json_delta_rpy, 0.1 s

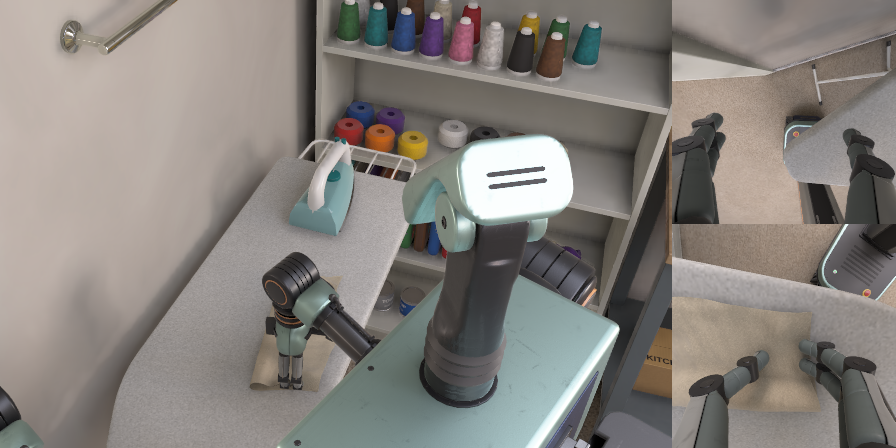R 465 -244 899, 2 -4 -100, -54 84 -5, 32, tips 0 -25 146, 12 24 147, -12 24 147. L 545 238 961, 0 0 -100, 0 -100 0, 126, tips 0 75 145, 12 -74 147, -12 -74 147. Camera -115 407 1962, 47 -61 -64, -78 -62 3

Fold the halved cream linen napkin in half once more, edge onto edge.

{"right": {"position": {"x": 0.5, "y": -0.6, "z": -0.3}}}
